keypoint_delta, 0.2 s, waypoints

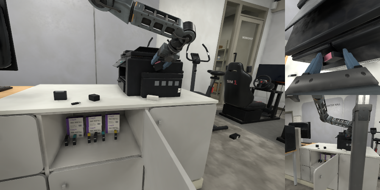R 93 -5 747, -40 60 69, 91 31 27, 67. Camera 480, 1 24 97, 100 -5 0

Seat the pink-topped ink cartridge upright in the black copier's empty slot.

R519505506494490499481502495
